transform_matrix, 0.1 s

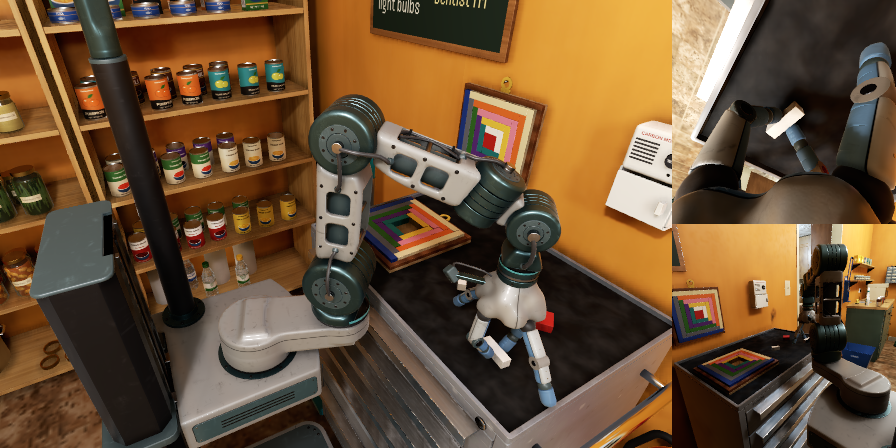R 425 -250 988, 0 0 -100, 100 -9 0, 15, tips 0 -17 157, 116 0 145, 0 17 157, -116 0 144. Base. Camera -34 -585 1567, 35 77 -54, 90 -43 -2
matrix: 0.090 0.996 -0.005 0.425 0.996 -0.090 0.001 -0.250 0.000 -0.005 -1.000 0.988; gripper: 0.015; thumb: 0.000 -0.017 0.157; index: 0.116 0.000 0.145; middle: 0.000 0.017 0.157; ring: -0.116 0.000 0.144
base: 0.000 0.000 0.000

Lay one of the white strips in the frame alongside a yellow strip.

matrix: 0.055 0.998 -0.005 0.427 0.998 -0.055 0.001 -0.242 0.000 -0.005 -1.000 1.009; gripper: 0.000; thumb: 0.000 -0.015 0.156; index: 0.115 0.000 0.146; middle: 0.000 0.014 0.156
